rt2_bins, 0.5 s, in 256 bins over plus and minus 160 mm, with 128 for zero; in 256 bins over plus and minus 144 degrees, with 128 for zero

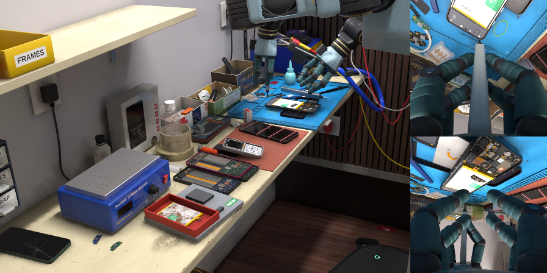R 384 -41 86, 44 53 -72, -77 64 0, 19, tips 19 -18 131, 19 18 131, -19 18 131, -19 -18 131. L 497 37 103, 10 9 -99, -70 72 -1, 7, tips 19 13 131, 19 -10 131, -19 -5 130, -19 5 130. Base. Camera -528 1255 645, 66 -62 -42, -70 -71 -5

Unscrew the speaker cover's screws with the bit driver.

0 126 137 98 128 128 123 211 128 128 128 128 128 128 128 128 128 128 128 128 128 128 125 128 128 128 255 128 128 128 128 129 127 128 128 128 128 128 128 128 128 128
